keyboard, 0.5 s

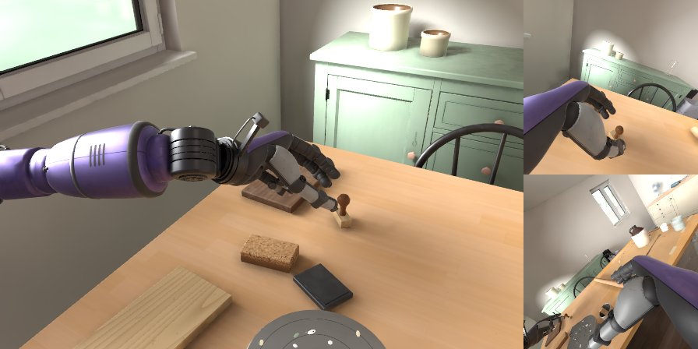R 118 371 12, -7 27 96, 100 1 7, 168, tips 26 -18 216, 37 182 218, 7 183 219, -22 184 213, -49 181 180. L 128 538 817, 78 62 -7, -10 0 -100, 80, tips 27 -28 217, 41 -135 220, 11 -135 219, -17 -71 115, -37 -68 104. Camera 632, -2 52 85, 100 3 0

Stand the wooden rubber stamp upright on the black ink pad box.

L> d19 f17 s7 x35 thumb -1 -14 0 index 0 14 0 middle 0 13 0
